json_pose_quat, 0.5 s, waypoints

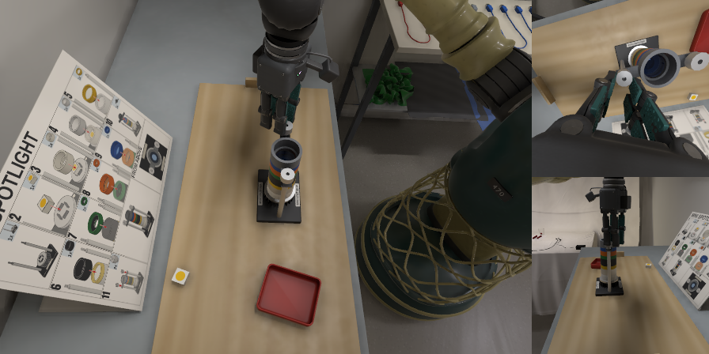R 690 -262 214, 0 1 -100, 81 58 0, 24. Camera 895 86 655, -25 -46 -85, -91 41 5
{"arm": {"position": [0.690, -0.262, 0.214], "rotation": [0.003, -0.457, -0.889, -0.001], "gripper": 0.024}}

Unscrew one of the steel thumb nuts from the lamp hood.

{"arm": {"position": [0.674, -0.265, 0.214], "rotation": [0.000, -0.788, -0.615, -0.004], "gripper": 0.039}}
